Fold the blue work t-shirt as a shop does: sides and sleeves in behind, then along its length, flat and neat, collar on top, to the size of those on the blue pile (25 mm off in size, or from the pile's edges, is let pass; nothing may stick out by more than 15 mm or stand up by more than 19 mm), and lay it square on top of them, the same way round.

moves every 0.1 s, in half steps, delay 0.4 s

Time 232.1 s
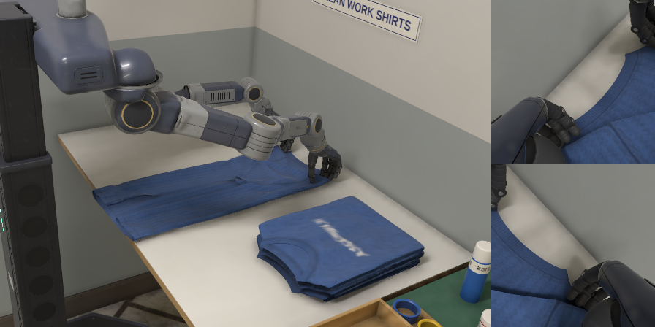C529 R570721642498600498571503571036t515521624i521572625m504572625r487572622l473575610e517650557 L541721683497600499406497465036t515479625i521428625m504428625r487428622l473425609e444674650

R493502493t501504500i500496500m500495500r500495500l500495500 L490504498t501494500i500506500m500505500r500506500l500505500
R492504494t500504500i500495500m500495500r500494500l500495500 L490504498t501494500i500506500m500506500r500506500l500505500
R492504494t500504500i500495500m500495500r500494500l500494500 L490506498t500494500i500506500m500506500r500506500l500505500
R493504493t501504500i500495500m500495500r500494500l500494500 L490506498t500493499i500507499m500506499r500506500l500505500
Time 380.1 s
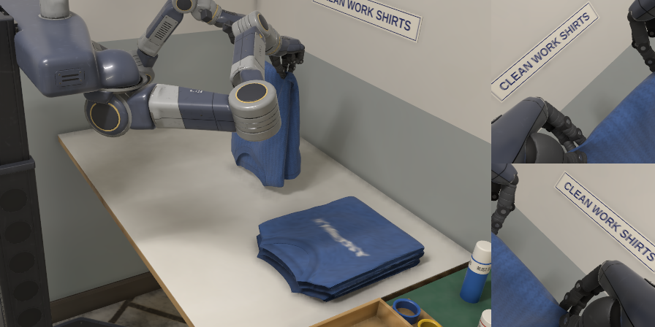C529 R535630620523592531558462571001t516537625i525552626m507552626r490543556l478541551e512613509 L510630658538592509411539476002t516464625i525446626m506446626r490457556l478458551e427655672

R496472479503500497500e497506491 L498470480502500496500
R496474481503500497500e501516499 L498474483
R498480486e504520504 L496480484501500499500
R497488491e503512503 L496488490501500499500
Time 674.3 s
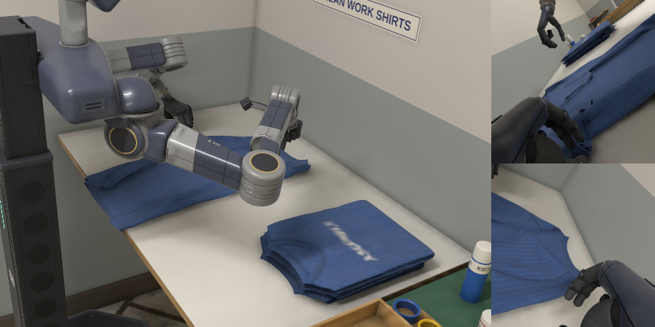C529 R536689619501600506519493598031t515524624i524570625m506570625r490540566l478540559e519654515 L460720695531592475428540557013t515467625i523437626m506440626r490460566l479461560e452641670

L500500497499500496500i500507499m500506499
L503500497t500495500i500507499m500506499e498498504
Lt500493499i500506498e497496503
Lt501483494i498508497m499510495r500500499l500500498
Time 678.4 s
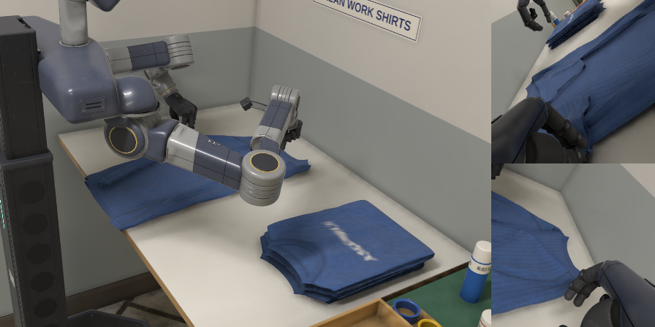C529 R536689619501600506519493598031t515524624i524570625m506570625r490540566l478540559e518654515 L462718694514598489423518561000t515460625i525450626m507449627r490457556l478458551e458636658

Lt503471486i496510495m498513491r500501502l500501501
Lt501496496i499494499m500494497r500501504l501502505
Lt499514500i500485500m499480500r500502508
Lt499518500i500482501m498481499r500501505
Lt499520501i499482500m499485500
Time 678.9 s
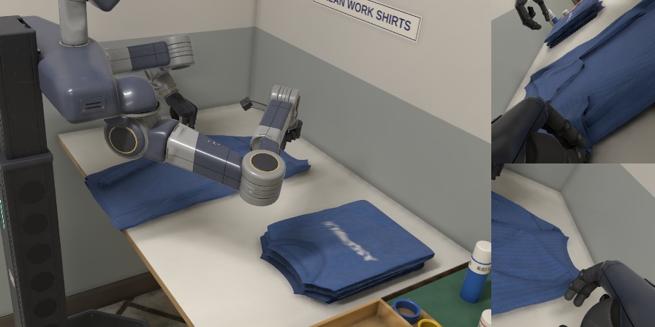C529 R536689619501600506519493598031t515524624i524570625m506570625r490540566l478540559e518654515 L462719694513599489423517561000t516460625i525450626m507449627r490457556l478458551e459636658

Lt500509500i499492499m500496499r500500502l500500502
Lt500502500i500498499
Li500502500
Lm500501500r500500502l500500502
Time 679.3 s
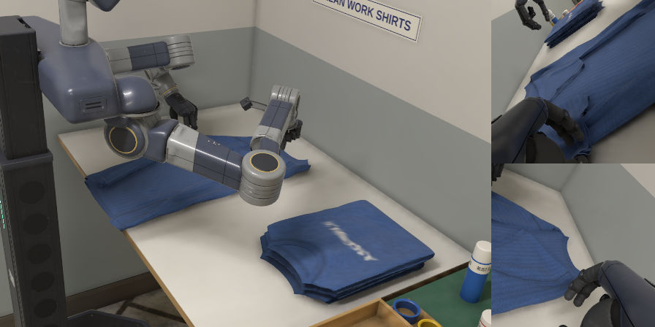C529 R536689619501600506519493598031t515524624i524570625m506570625r490540566l478540559e518654515 L462719694513599489423517561024t515472624i524434626m506431626r490459562l479460556e459636658

L497498500t500499500i500501500
hold
L496498501l501501501
L494498500
L494498500
L496498501
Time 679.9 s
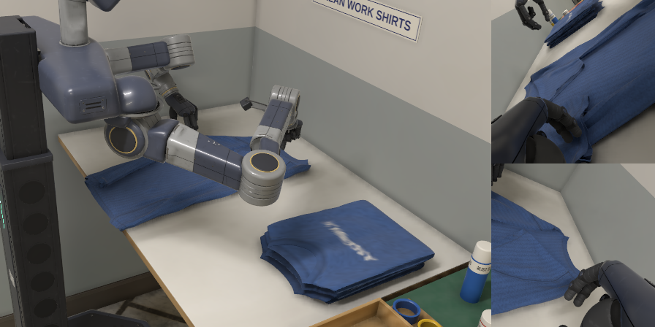C529 R536689619501600506519493598031t515524624i524570625m506570625r490540566l478540559e518654515 L462718694513599489423517561031t515477624i523430625m506430625r490459565l478460559e459636658

L496498501
L496498501
L496498501
L496492501499500499500
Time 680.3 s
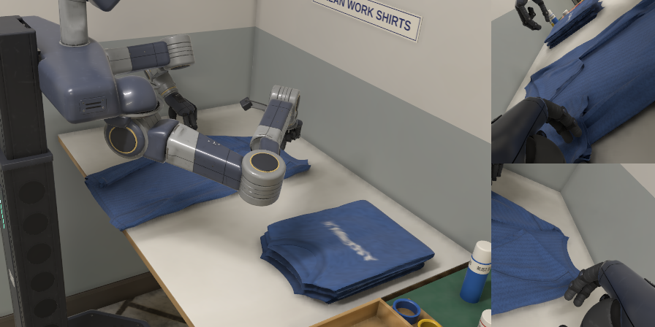C529 R536689619501600506519493598031t515524624i524570625m506570625r490540566l478540559e518654515 L461718694513599489423517561031t515477624i524430625m506430625r490459566l479461560e459636658

L494486503
L493482504499500499500
L493480504497500497500
L493480507497500497500
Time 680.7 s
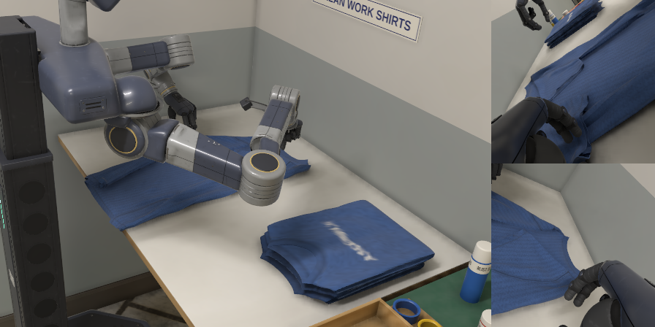C529 R536689619501600506519493598031t515524624i524570625m506570625r490540566l478540559e518654515 L461718694513599489423517561031t515477624i524430625m506430625r490459566l479461560e458636659

L491480508499500496500
L488482508497498494500
L487484510496498496500e490492518
L488488508497498497500e490494518
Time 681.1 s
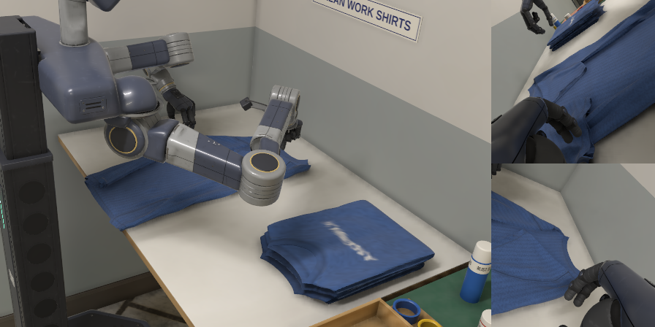C529 R536689619501600506519493598031t515524624i524570625m506570625r490540566l478540559e518654515 L460715695515598488423519561031t515477624i524430625m506430625r490459566l479461560e458634660

L489490505497498497500e493496513
L491494503e496498507
hold
hold
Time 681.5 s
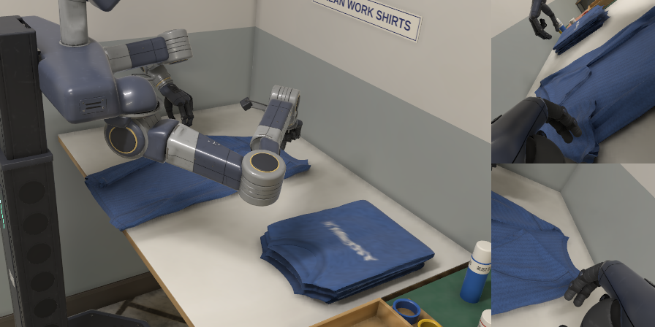C529 R536689619501600506519493598031t515524624i524570625m506570625r490540566l478540559e518654515 L458711697518597486423523560031t515477624i524430625m506430625r490459566l479461560e456633663

hold
L499504499499500499500
L500510497497500497500
L500514497496500496500
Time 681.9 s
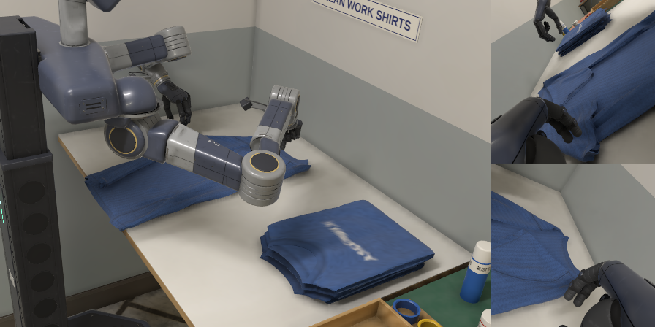C529 R536689619501600506519493598031t515524624i524570625m506570625r490540566l478540559e519654515 L457710698519597485423524559031t515477624i524430625m506430625r490459566l479461560e455632664

L500516497497502494500
L499518496496502493500
L499518496495502494500
L499518499495500494500
L500518497496500493500
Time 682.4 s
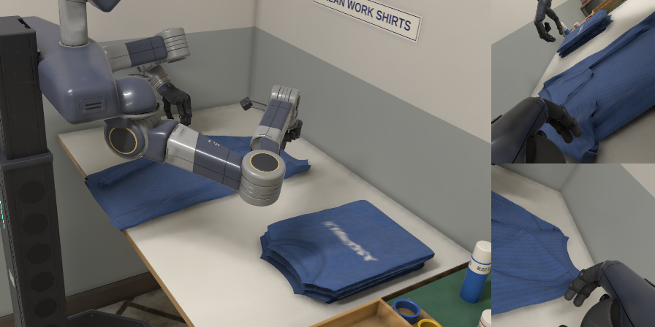C529 R536689619501600506519493598031t515524624i524570625m506570625r490540566l478540559e519654515 L457711698521596483423527558031t515477624i524430625m506430625r490459566l479461560e454634666

L499516499497500494500
L497512500497500497500
L496508501
L497504503499500499500
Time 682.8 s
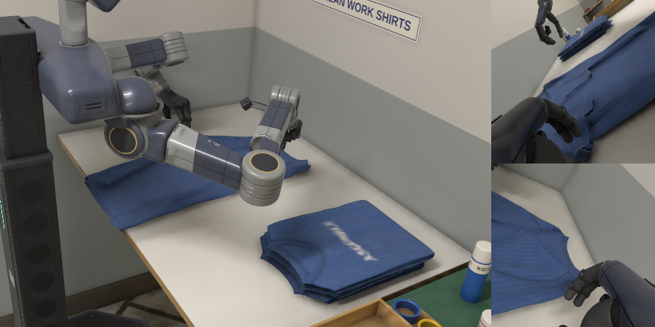C529 R536689619501600506519493598031t515524624i524570625m506570625r490540566l478540559e519654515 L457715697525595480425532558031t515477624i524430625m506430625r490459566l479461560e453637668

hold
hold
L497502503t500496500i500504500m500504500
L499502501500500500500t500495500m500505500
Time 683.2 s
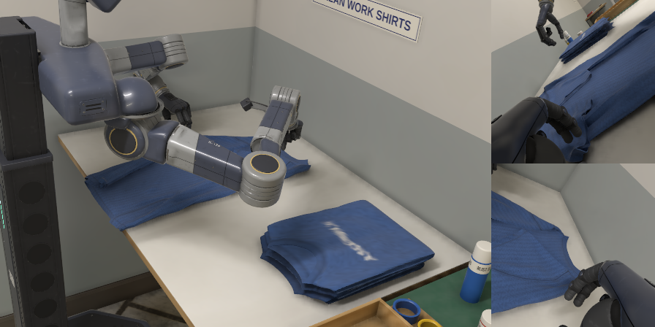C529 R536689619501600507519493598031t515524624i524570625m506570625r490540566l478540559e519654515 L458718696528594478426535558031t515477624i524430625m506430625r490459566l479461560e452640670

L500502500t500495500i500505500m500505500
L501498499t500495500i500505500m500505500
L503498497t500496500i500505500m500505500
L504496496501500501500t500496500i500505500m500505500e503490494
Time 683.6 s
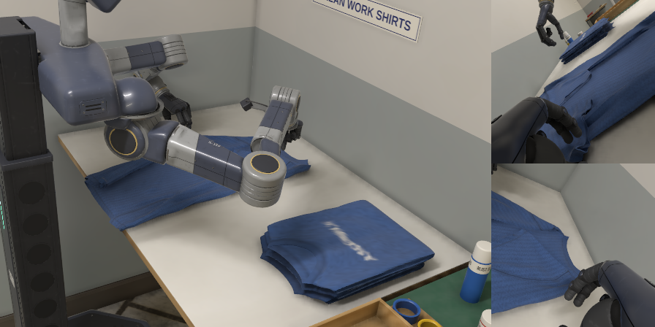C529 R536689619501600507519493598031t515524624i524570625m506570625r490540566l478540559e519654515 L458718696528593478426536558027t515475624i524432625m506432625r490459566l479461560e452640670

L503496494504500504500t500496500i500505500m500505500
L503494494505500506500t500496500i500505500m500505500
L504496493507500510500t500495500i500505500m500505500
L504496493510500513500t500495500i500505500m500505500
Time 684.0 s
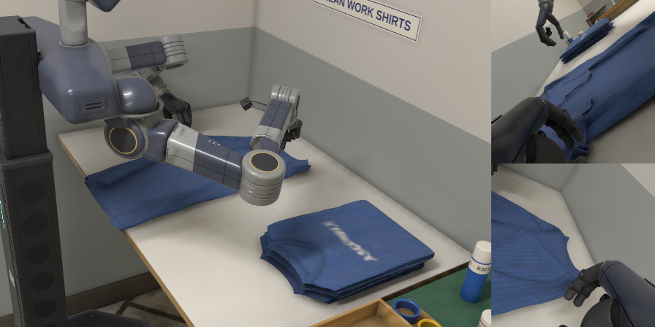C529 R536689620501600506519494598031t515524624i524570625m506570625r490540566l478540559e519654515 L459718696528594478426535558015t515469624i524438625m506438625r490459566l479461560e453640669

L503496494511500512500t500495500i500505500m500505500
L502496496510500510500t500495500i500506500m500505500
L501496499t500495500i500506500m500506500
Lt500494500i500506499m500506500
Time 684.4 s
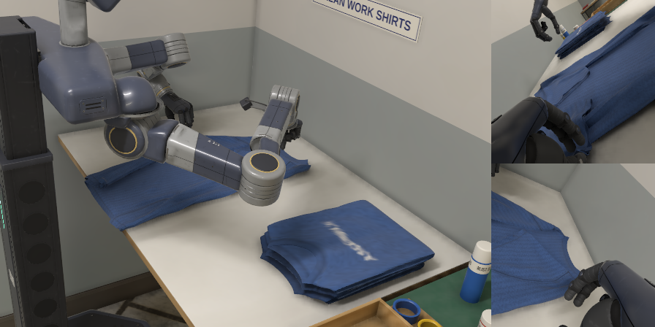C529 R536689619501600506519493598031t515524624i524570625m506570625r490540566l478540559e519654515 L460718695522596482424528559005t515464625i524444626m506444625r490459566l479461560e455637666

L499500499t500493499m500505499
L499500499500500500500t500494499i499501500m500503498
Lt501480492i497508497m498511494r500500499l500500499
Lt503467484i495514494m497517490r500500497l500500497
